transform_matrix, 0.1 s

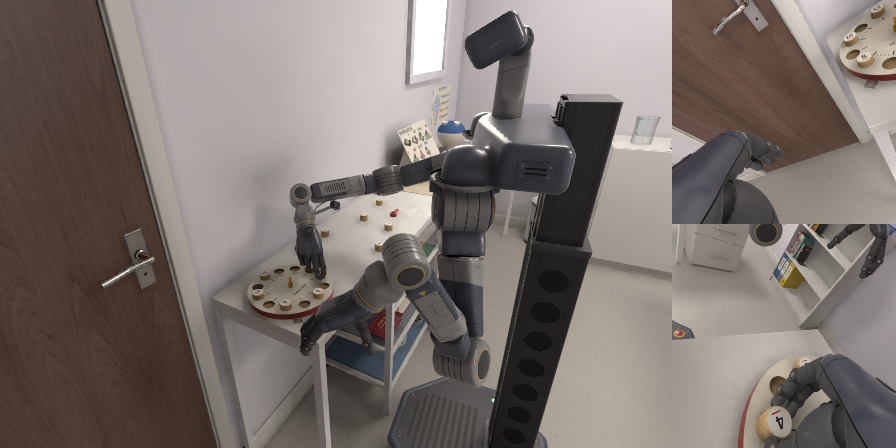R 482 83 841, -8 -4 -100, -57 82 1, 23, tips 14 27 124, 25 65 125, 6 64 125, -10 43 56, -22 42 51. L 251 426 930, 0 0 -100, -98 -20 0, 96, tips 15 12 123, 21 -106 124, 4 -106 125, -13 -107 122, -28 -104 102. Base. Camera 15 900 1430, 40 -81 -42, -90 -43 -4
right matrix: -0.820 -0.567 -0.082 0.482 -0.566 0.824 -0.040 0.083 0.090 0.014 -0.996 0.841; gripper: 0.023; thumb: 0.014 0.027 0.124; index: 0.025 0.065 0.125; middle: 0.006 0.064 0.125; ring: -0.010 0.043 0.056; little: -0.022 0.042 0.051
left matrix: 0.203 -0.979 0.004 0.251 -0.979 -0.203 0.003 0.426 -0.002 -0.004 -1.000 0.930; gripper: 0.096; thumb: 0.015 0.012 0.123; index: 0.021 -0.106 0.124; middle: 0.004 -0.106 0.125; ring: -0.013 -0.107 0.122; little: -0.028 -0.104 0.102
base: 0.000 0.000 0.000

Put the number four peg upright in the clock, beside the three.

right matrix: -0.819 -0.567 -0.082 0.481 -0.566 0.823 -0.042 0.082 0.091 0.011 -0.996 0.833; gripper: 0.008; thumb: 0.019 0.059 0.112; index: 0.021 0.045 0.117; middle: 0.005 0.049 0.119; ring: -0.010 0.043 0.055; little: -0.021 0.042 0.051
left matrix: 0.203 -0.979 0.003 0.251 -0.979 -0.203 0.004 0.426 -0.003 -0.004 -1.000 0.930
